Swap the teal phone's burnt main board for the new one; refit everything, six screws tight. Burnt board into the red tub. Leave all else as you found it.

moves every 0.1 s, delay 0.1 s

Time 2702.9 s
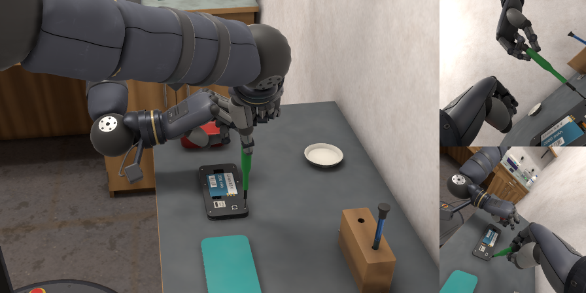C534 R513618429507600504500496600001t513538624i515562625m507545562r490543556l479540552e456540359 L513632458585549519449586506000t521456581i517452624m506456574r490460566l477462560e442594521

R499503500500504500500
hold
hold
R499503499500506501500
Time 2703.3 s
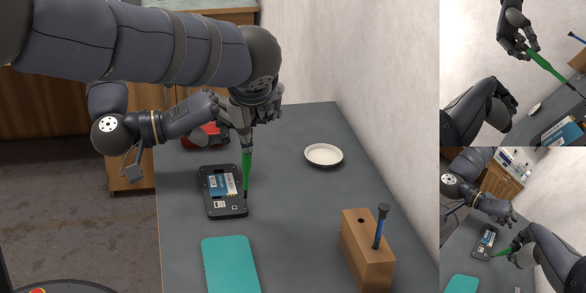C534 R513618429507600504506495600001t513538624i515562625m507545562r490543556l479540552e455540357 L513632458585549519449586506000t521456581i517452624m506456574r490460566l477462560e442594521

R499503499500514501500
R499504499499521500500
R498504500499525500500e498483493
R498503500500526500500e500486496
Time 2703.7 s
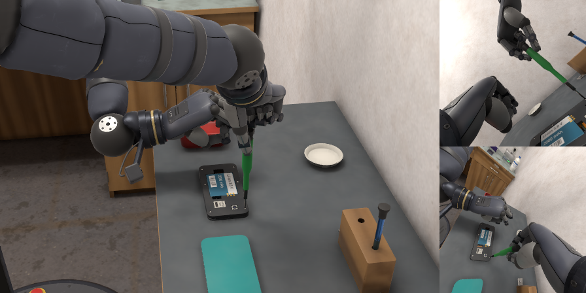C534 R513618428508600502529496596001t513538624i515562625m507545562r490543556l479540552e453538355 L513632458585549519449586506000t521456581i517452624m506456574r490460566l477462560e442594521

R498504501500525501500e494499495
R498504502500524501500e486518495
R498504501500527500500e481530496
R498504499500529500500
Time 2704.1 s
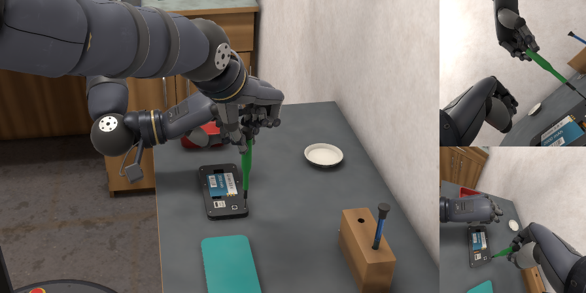C534 R512618429507600500561496579001t513538624i515562625m507545562r490543556l479540552e450537353 L513632458585549519449586506000t521456581i517452624m506456574r490460566l477462560e442594521

R499503499500526500500
R500503500499519500500
R501503500499511500500
hold
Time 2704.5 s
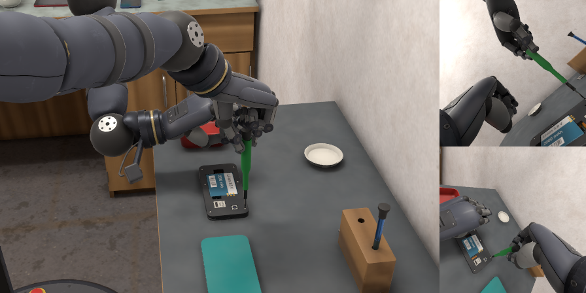C534 R512618429507600497584496554001t513538624i515562625m507545562r490543556l479540552e445548353 L513632458585549519449586506000t521456581i517452624m506456574r490460566l477462560e442594521

hold
hold
R499503500500506500500
R499503500500514500500
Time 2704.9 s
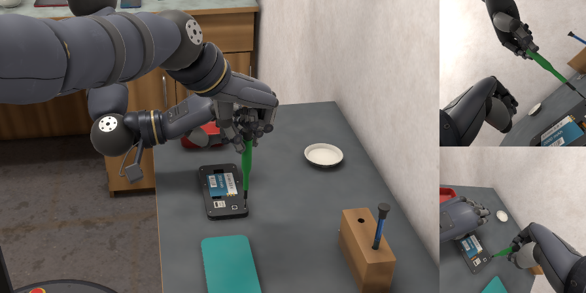C534 R512618429507600497586495551001t513538624i515562625m507545562r490543556l479540552e445548354 L513632458585549519449586506000t521456581i517452624m506456574r490460566l477462560e442594521

R499503501500522501500
R499503502500528501500
R500503502499532500500
R500503501499532500500e509522521
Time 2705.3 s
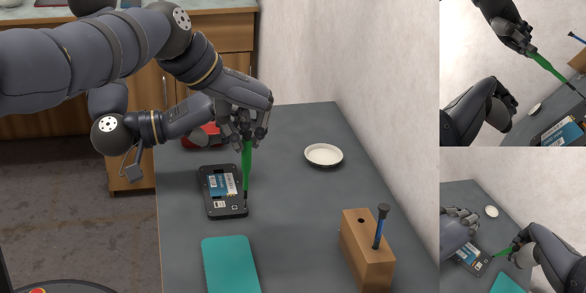C534 R512618429506600495598496521001t513538624i515562625m507545562r490543556l479540552e445554357 L513632458585549519449586506000t521456581i517452624m506456574r490460566l477462560e442594521

R500503501500532500500
R500503501500531500500
R500503501499526501500
R500503501499519501500
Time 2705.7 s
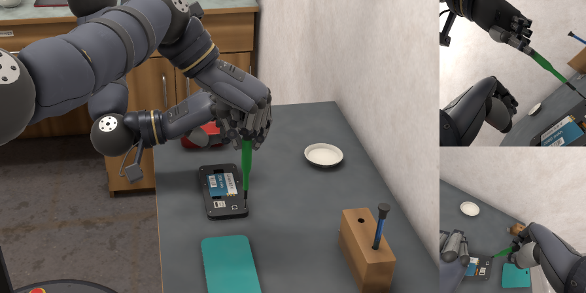C534 R512618430503600493596496473001t513538624i515562625m507545562r490543556l479540552e449565368 L513632458585549519449586506000t521456581i517452624m506456574r490460566l477462560e442594521

R500503500500511500500
R499503500500504500500
hold
hold
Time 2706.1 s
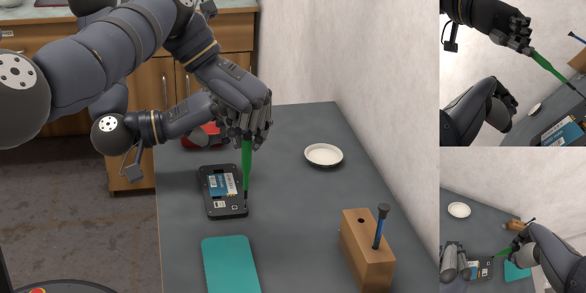C534 R512618430502600493593495464001t513538624i515562625m507545562r490543556l479540552e450566370 L513632458585549519449586506000t521456581i517452624m506456574r490460566l477462560e442594521

R500501500
R500499500
R500497500e503496499
R500496500500498500500
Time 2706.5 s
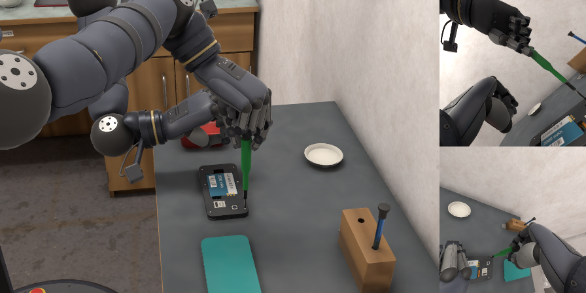C534 R512618430502600493593496464001t514538624i515562625m507545562r490543556l479540552e450566370 L513632458585549519449586506000t521456581i517452624m506456574r490460566l477462560e442594521

R499497499500488500500
R498500499500476500500
R499500498500461500500
R499500498500450500500e485466465
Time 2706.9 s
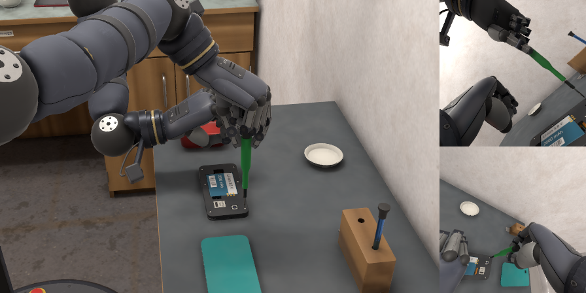C534 R512617430503600493599496488001t514538624i515562625m507545562r490543556l479540552e449563366 L513632458585549519449586506000t521456581i517452624m506456574r490460566l477462560e443595521

R499500497500449500500
R500500498501451500500
R501499499501458500500
R502498499501468500500e511467493
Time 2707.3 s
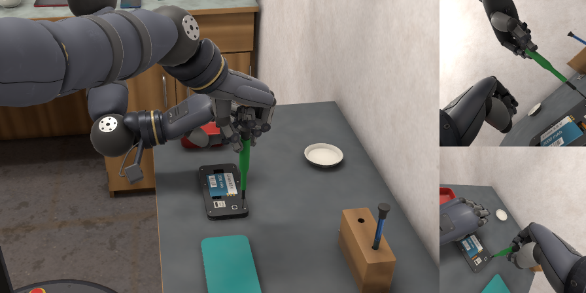C534 R512617429507600497578496563001t514538624i515562625m507545562r490543556l479540552e445546353 L513632458585549519449586506000t521456581i517452624m506456574r490460566l477462560e442594521

R501499499501474500500
R501499499501476500500
R501500499500476500500
R501500499500475500500
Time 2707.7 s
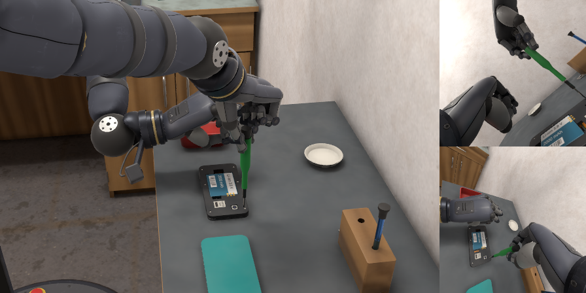C534 R512617429508600500554496584001t514538624i515562625m507545562r490543556l479540552e449537352 L513632458585549519449586506000t521456581i517452624m506456574r490460566l477462560e442594521

R501500499500475500500e509497506
R501499500501475500500
R501499501501474500500
R500500501500467500500
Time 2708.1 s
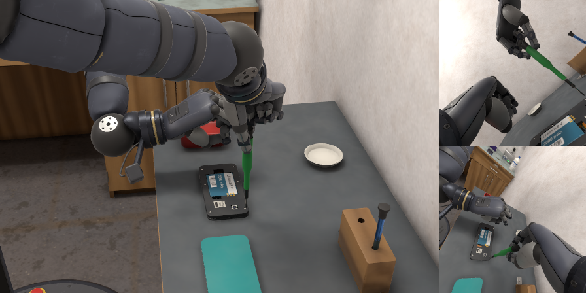C534 R513617428508600503520495598001t514538624i515562625m507545562r490543556l479540552e453536355 L513632458585549519449586506000t521456581i517452624m506456574r490460566l477462560e442594521

R501500500500456500500e524512525
R502500501500447500500
R503499502500443500500
R503500502500443500500e537501549
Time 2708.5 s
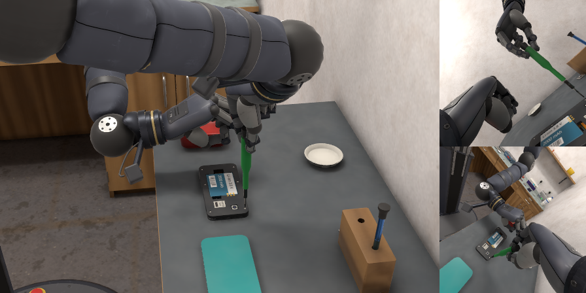C534 R513617428504600508455495589001t514538624i515562625m507545562r490543556l479540552e462541364 L513632458585549519449586506000t521456581i517452624m506456574r490460566l477462560e442594521

R502500501499443500500
R502499501499443500500
R501499502499444500500e523496549
R501500501498450499500
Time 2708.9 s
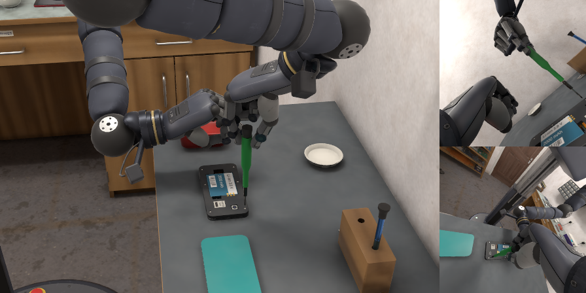C534 R514617429496599509401494516001t514538624i515562625m507545562r490543556l479540552e478541390 L513632458585549519449586506000t521456581i517452624m506456574r490460566l477462560e442594521

R501500501498460499500
R500501500499474500500e506495516
hold
R501501499499498499500
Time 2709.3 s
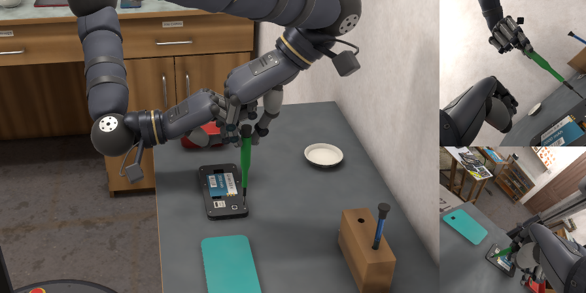C534 R514617429493600506403495476001t514538624i515562625m507545562r490543556l479540552e482539397 L513632458585549519449586506000t521456581i517452624m506456574r490460566l477462560e442594521

hold
R500501500
hold
hold
hold
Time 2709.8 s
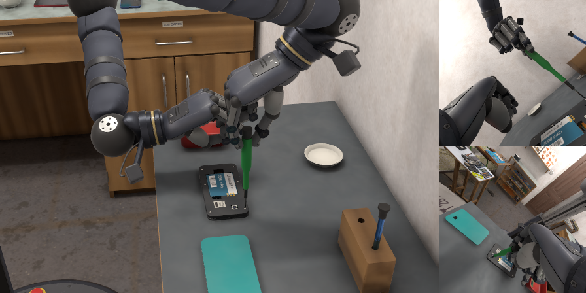C534 R514617429494600505403495476001t514538624i515562625m507545562r490543556l479540552e482539397 L513632458585549519449586506000t521456581i517452624m506456574r490460566l477462560e442594521

hold
R500501500
hold
hold
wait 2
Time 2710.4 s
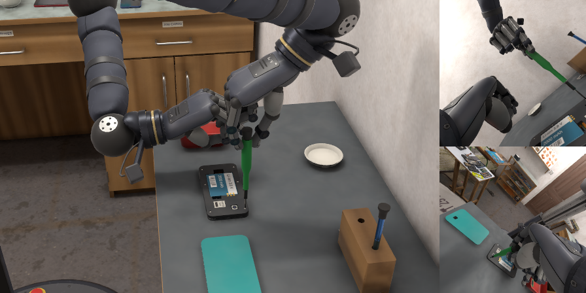C534 R514618429494600505403495476001t514538624i515562625m507545562r490543556l479540552e482539397 L513632458585549519449586506000t521456581i517452624m506456574r490460566l477462560e442594521

hold
hold
hold
R499499501
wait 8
R500500500
hold
hold
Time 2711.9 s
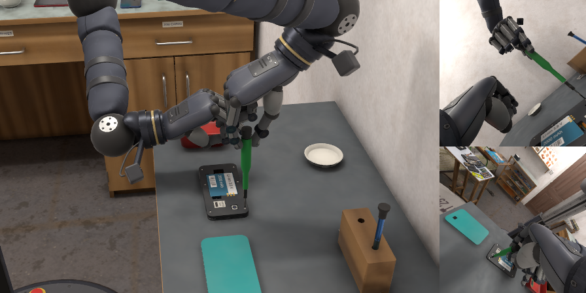C534 R514617429494600505403495476001t514538624i515562625m507545562r490543556l479540552e482539397 L513632458585549519449586506000t521456581i517452624m506456574r490460566l477462560e442594521

R500500500
hold
hold
R500501500
R500502500
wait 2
R500502500
hold
R500503499
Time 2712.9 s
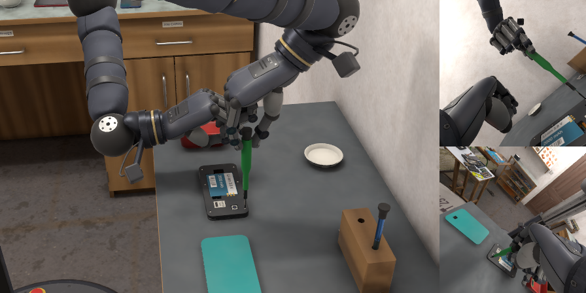C534 R514618429494600505403495476001t514538624i515562625m507545562r490543556l479540552e482540398 L513632458585549519449586506000t521456581i517452624m506456574r490460566l477462560e442594521

hold
R499503499500506500500
R499503499500514500500
R499503498500522500500
R499503497500528500500
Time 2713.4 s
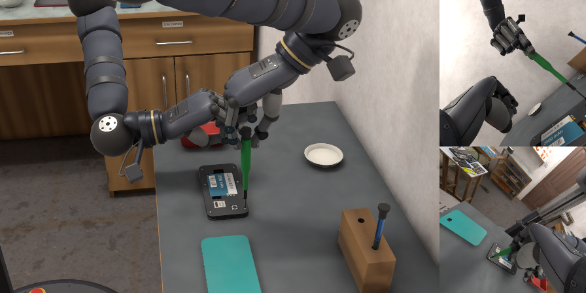C534 R514618429495600506401496489001t513538624i515562625m507545562r490543556l479540552e481540396 L513632458585549519449586506000t521456581i517452624m506456574r490460566l477462560e442594521

R499503498501532500500e491504477
R499503498501532500500
R499503498500532500500
R499503499500531500500e488501474
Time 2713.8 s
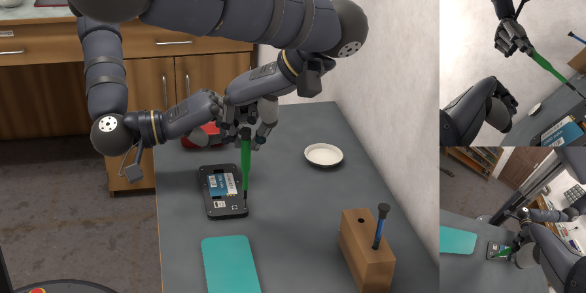C534 R513618429498600508406496534001t513538624i515562625m507545562r490543556l479540552e477542387 L513632458585549519449586506000t521456581i517452624m506456574r490460566l477462560e442594521

R499503499500526500500
R500503499500519500500
R500503499501511501500
hold
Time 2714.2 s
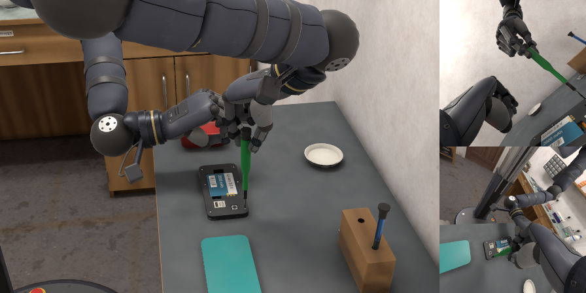C534 R513618429501600508422496563001t513538624i515562625m507545562r490543556l479540552e472542378 L513632458585549519449586506000t521456581i517452624m506456574r490460566l477462560e442594521

R500503500500501500500
hold
hold
R499503498500506500500
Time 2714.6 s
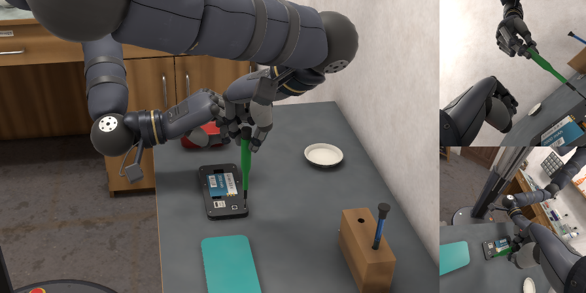C534 R513618429501600508423495564001t513538624i515562625m507545562r490543556l479540552e472542377 L513632458585549519449586506000t521456581i517452624m506456574r490460566l477462560e442594521

R499503498500514500500
R499503499500522500500
R499503499500528500500
R498503499500532500500e480498474
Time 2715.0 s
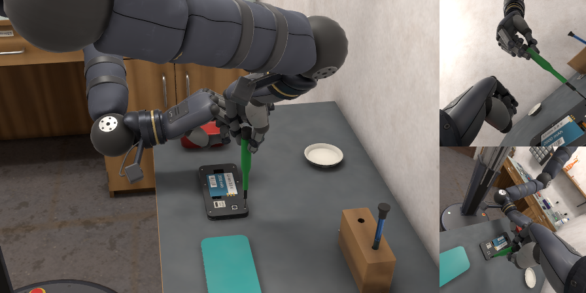C534 R513618429503600508445495583001t513538624i515562625m507545562r490543556l479540552e466543369 L513632458585549519449586506000t521456581i517452624m506456574r490460566l477462560e442594521

R498503499500533500500
R498503499500532501500
R499503499500531501500
R499503500500526500500
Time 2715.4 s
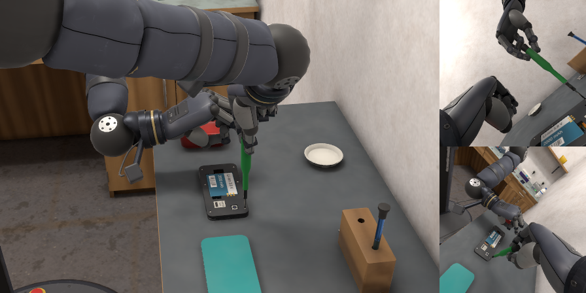C534 R513618429506600505483496598001t513538624i515562625m507545562r490543556l479540552e460541362 L513632458585549519449586506000t521456581i517452624m506456574r490460566l477462560e442594521

R499503500500519500500e490495489
R499503500500510500500
hold
hold
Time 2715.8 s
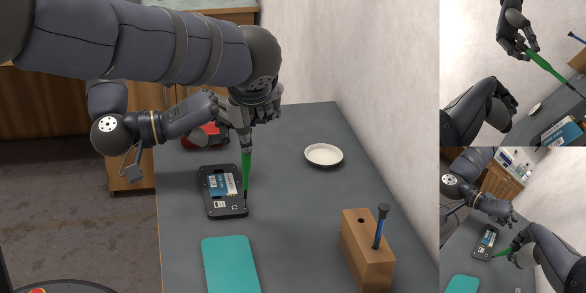C534 R513618429507600504506495600001t513538624i515562625m507545562r490543556l479540552e455539357 L513632458585549519449586506000t521456581i517452624m506456574r490460566l477462560e442594521

R500503499500507500500
R499503498500514500500
R498503498500520500500e496488493
R499503499499525500500
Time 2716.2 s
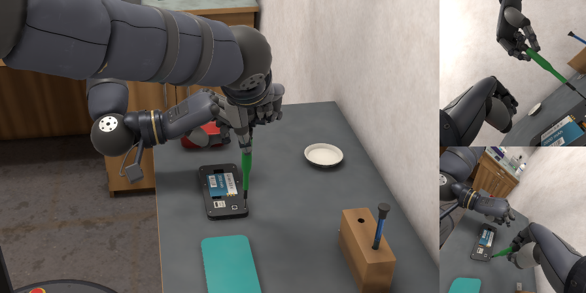C534 R513618429508600503519495598001t513538624i515562625m507545562r490543556l479540552e454538356 L513632458585549519449586506000t521456581i517452624m506456574r490460566l477462560e442594521

R499503500500526500500
R498503501500524501500e495499496
R498503501500522501500e486517494
R498504501500525500500e481530495
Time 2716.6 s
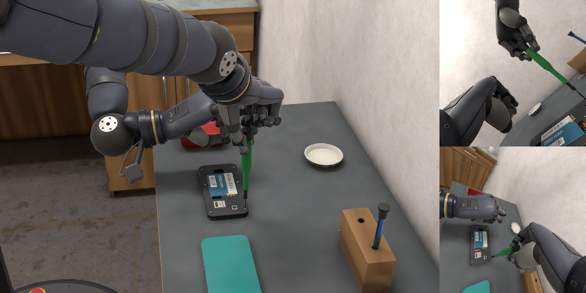C534 R512618429508600500556496583001t513538624i515562625m507545562r490543556l479540552e451535353 L513632458585549519449586506000t521456581i517452624m506456574r490460566l477462560e442594521

R499503500500529500500e481533498
R500503499500527500500
R501503499500521500500
R501503500500513500500
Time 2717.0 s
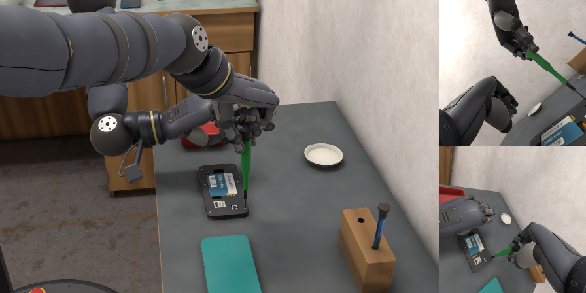C534 R512618429508600498580495560001t513538624i515562625m507545562r490543556l479540552e446545353 L513632458585549519449586506000t521456581i517452624m506456574r490460566l477462560e442594521

hold
hold
R499503499499507500500
R499503499499514500500
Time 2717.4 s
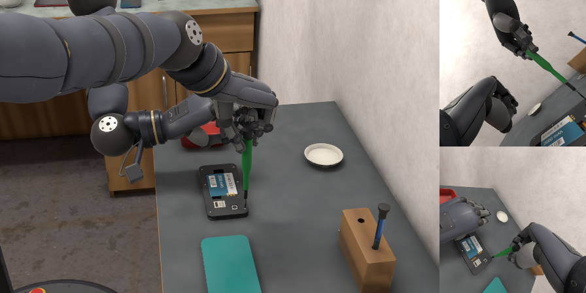C534 R512618429508600497585495553001t513538624i515562625m507545562r490543556l479540552e445547353 L513632458585549519449586506000t521456581i517452624m506456574r490460566l477462560e442594521

R500503500500522500500
R500503501500528500500
R500503501500532501500e507521517
R500503501500533501500
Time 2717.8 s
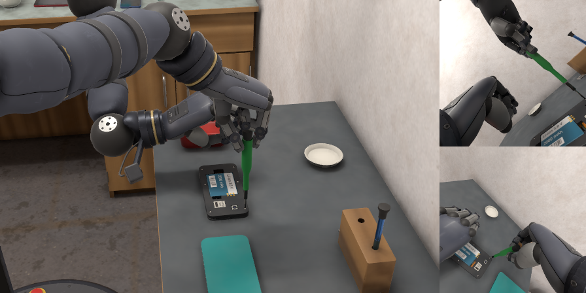C534 R512618429506600495598495522001t513538624i515562625m507545562r490543556l479540552e445554357 L513632458585549519449586506000t521456581i517452624m506456574r490460566l477462560e442594521

R500503500499532500500
R500503500499531500500
R500503501499526500500
R500503501499519501500e509510517
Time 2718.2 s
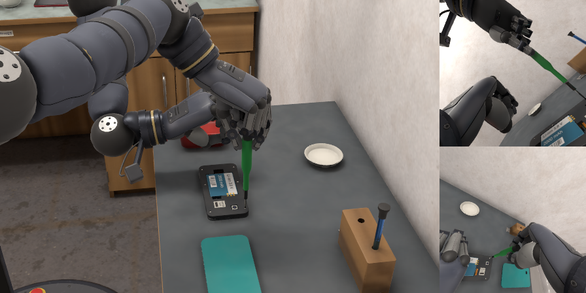C534 R512618430504600493597495477001t513538624i515562625m507545562r490543556l479540552e449563365 L513632458585549519449586506000t521456581i517452624m506456574r490460566l477462560e442594521

R499503500500511501500
hold
hold
hold
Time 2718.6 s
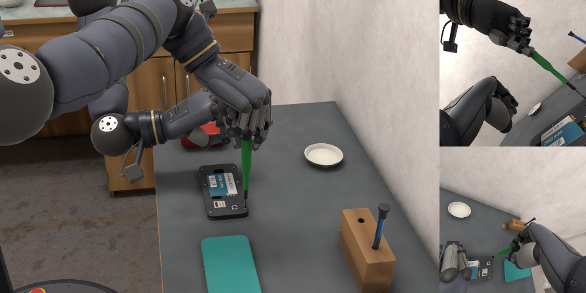C534 R512618430502600492593495464001t513538624i515562625m507545562r490543556l479540552e451565370 L513632458585549519449586506000t521456581i517452624m506456574r490460566l477462560e442594521

R500501499
R500499499
R500497499
R500496500500498500500
